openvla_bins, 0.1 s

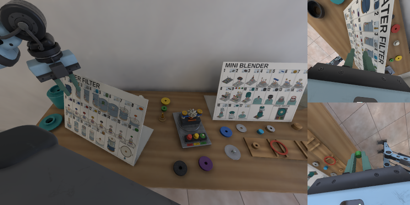R 562 272 318, -9 64 76, -37 69 -62, 17. L -290 -46 427, 0 67 74, 74 -50 46, 25. Base. Head 22 48. Camera 555, 0 -67 -74

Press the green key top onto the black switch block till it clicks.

113 118 135 129 117 121 0 128 128 128 128 128 128 59 128 128 128 128 128
